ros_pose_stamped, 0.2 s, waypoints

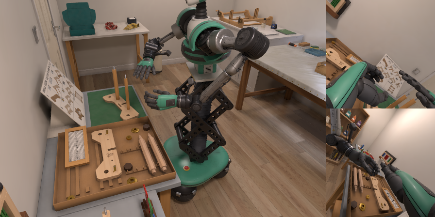R 343 235 228, 12 45 -88, 23 85 47, 29, tips 56 104 74, 27 143 97, 5 153 102, -18 145 98, -39 121 88. L 332 346 231, 57 -82 -5, -82 -57 -5, 34, tips 15 -23 125, 21 -72 126, 4 -72 126, -13 -72 122, -27 -74 110. Base. Camera 382 1293 750, -9 -84 -54, -99 11 0
right_pose: {position: {x: 0.3428, y: 0.2346, z: 0.2283}, orientation: {x: 0.128, y: 0.962, z: 0.240, w: 0.033}}
right_gripper: {position: 0.0293}
right_thumb: {thumb_x: 0.0556, thumb_y: 0.1039, thumb_z: 0.0743}
right_index: {index_x: 0.0270, index_y: 0.1433, index_z: 0.0973}
right_middle: {middle_x: 0.0047, middle_y: 0.1530, middle_z: 0.1024}
right_ring: {ring_x: -0.0179, ring_y: 0.1445, ring_z: 0.0976}
right_little: {little_x: -0.0393, little_y: 0.1209, little_z: 0.0879}
left_pose: {position: {x: 0.3319, y: 0.3457, z: 0.2314}, orientation: {x: 0.631, y: -0.353, z: 0.620, w: 0.303}}
left_gripper: {position: 0.0341}
left_thumb: {thumb_x: 0.0145, thumb_y: -0.0225, thumb_z: 0.1245}
left_index: {index_x: 0.0208, index_y: -0.0716, index_z: 0.1259}
left_middle: {middle_x: 0.0041, middle_y: -0.0717, middle_z: 0.1257}
left_ring: {ring_x: -0.0127, ring_y: -0.0718, ring_z: 0.1219}
left_little: {little_x: -0.0273, little_y: -0.0736, little_z: 0.1095}
base: {forward: 0.0000, left: 0.0000, turn_left: 0.000}

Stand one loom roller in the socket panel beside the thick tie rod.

right_pose: {position: {x: 0.3431, y: 0.2348, z: 0.2281}, orientation: {x: 0.128, y: 0.962, z: 0.239, w: 0.033}}
right_thumb: {thumb_x: 0.0560, thumb_y: 0.1041, thumb_z: 0.0744}
right_index: {index_x: 0.0271, index_y: 0.1433, index_z: 0.0972}
right_ring: {ring_x: -0.0177, ring_y: 0.1444, ring_z: 0.0975}
right_little: {little_x: -0.0403, little_y: 0.1228, little_z: 0.0852}
left_pose: {position: {x: 0.3442, y: 0.3813, z: 0.2321}, orientation: {x: 0.662, y: -0.386, z: 0.585, w: 0.264}}
left_gripper: {position: 0.0339}
left_thumb: {thumb_x: 0.0146, thumb_y: -0.0223, thumb_z: 0.1245}
left_index: {index_x: 0.0208, index_y: -0.0717, index_z: 0.1259}
left_middle: {middle_x: 0.0043, middle_y: -0.0713, middle_z: 0.1258}
left_ring: {ring_x: -0.0120, ring_y: -0.0715, ring_z: 0.1218}
left_little: {little_x: -0.0273, little_y: -0.0738, little_z: 0.1095}
base: {forward: 0.0000, left: 0.0001, turn_left: 0.000}
